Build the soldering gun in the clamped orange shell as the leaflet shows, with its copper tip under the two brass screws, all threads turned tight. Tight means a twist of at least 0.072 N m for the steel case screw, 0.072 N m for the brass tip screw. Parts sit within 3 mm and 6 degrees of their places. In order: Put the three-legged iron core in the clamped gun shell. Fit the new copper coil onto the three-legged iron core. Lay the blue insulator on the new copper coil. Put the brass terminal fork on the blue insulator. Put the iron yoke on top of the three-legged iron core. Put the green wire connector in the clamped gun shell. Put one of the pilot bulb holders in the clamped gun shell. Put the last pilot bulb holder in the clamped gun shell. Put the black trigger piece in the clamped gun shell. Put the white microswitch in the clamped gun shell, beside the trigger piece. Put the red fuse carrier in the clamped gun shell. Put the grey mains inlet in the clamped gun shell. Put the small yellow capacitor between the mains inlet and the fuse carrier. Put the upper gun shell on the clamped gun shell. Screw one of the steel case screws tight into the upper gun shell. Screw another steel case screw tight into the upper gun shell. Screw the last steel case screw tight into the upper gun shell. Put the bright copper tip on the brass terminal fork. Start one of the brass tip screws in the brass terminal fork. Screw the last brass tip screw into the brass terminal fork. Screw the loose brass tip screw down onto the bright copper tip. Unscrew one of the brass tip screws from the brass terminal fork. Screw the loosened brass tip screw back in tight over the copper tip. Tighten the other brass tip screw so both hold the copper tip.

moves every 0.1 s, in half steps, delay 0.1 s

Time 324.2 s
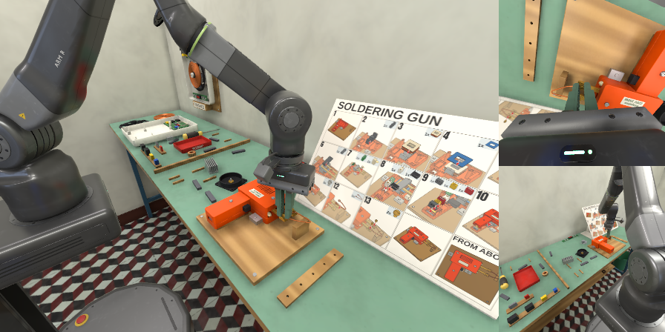C528 R517591353500600500425500566008e456464367

R497498500500604500500
R497498500500566500500
R497498500500524500500
hold
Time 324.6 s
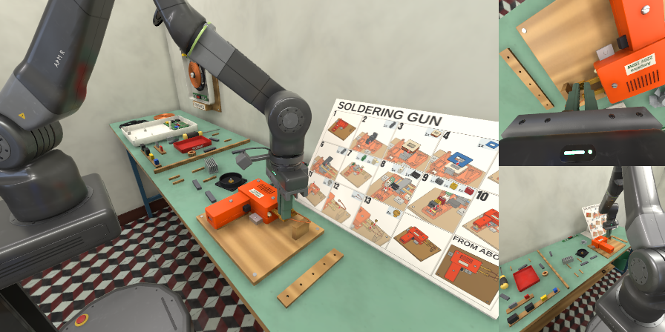C528 R517591353500600500475500597008e456464367

hold
R497498500500500500510
R497498500500500500506
hold
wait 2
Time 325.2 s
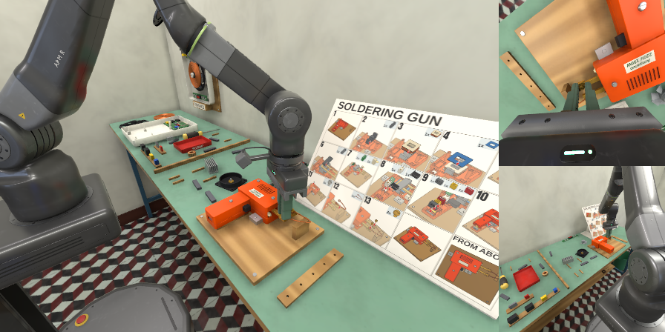C528 R517591353500600500475500597016e456464367

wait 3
R500498500
R502498501500492500500
R502498501500454500500
R500498500500412500500
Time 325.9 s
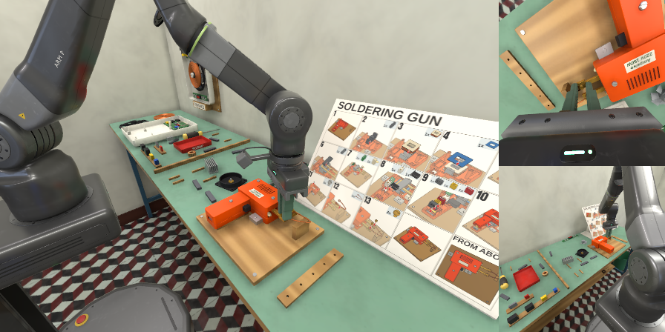C528 R518591354499600500469499595014e456464367

R497498500500390500500
R497498500501386498500
R497498500501386498500
R498498499500386500500
